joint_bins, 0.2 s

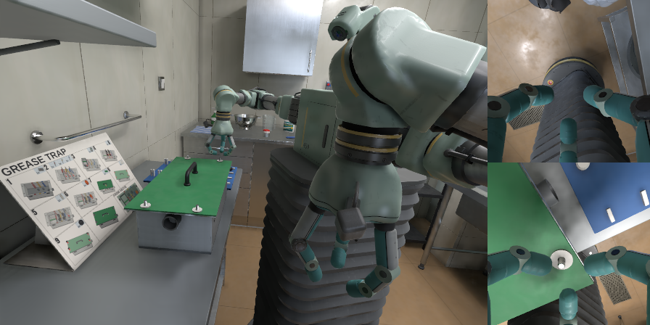R joints 94 84 -90 135 -124 113 0, 314 -382 183, 2 0 -100, -97 -24 -2, 34, tips 0 -25 133, 21 12 132, -21 12 132. L joints 105 87 -80 131 -125 139 -15, 287 408 275, 0 0 -100, 99 -17 0, 34, tips 0 25 147, 21 -13 146, -22 -13 147. Torso joints 434. Base. Camera 469 618 492, -24 -92 -32, -97 23 7

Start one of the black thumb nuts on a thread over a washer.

129 130 129 127 128 130 124 64 128 128 128 128 128 128 128 128 128 128 128 128 128 128 128 128 61 128 128 128 128 128 128 128 128 128 128 128 128 128
